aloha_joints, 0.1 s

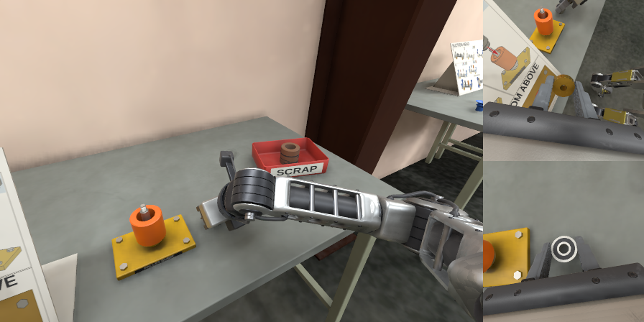R joints 38 51 -48 124 -151 80 55, 485 -209 26, 66 2 -75, 3 -100 0, 40. L joints 133 76 -125 133 119 -48 145, 350 147 172, 21 -66 -72, -98 -17 -13, 33. Torso joints 368. Base. Camera 116 -48 413, 72 -45 -53, -53 -85 0
[2.324, 1.324, -2.174, 2.329, 2.072, -0.834, 2.525, 0.30, 0.663, 0.886, -0.846, 2.164, -2.638, 1.394, 0.966, 0.36, 0.368, 0.000, 0.000, 0.000]

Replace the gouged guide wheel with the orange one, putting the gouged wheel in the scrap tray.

[2.325, 1.325, -2.173, 2.330, 2.072, -0.835, 2.524, 0.00, 0.691, 0.887, -0.831, 2.180, -2.605, 1.429, 0.958, 0.27, 0.368, 0.000, 0.000, 0.000]
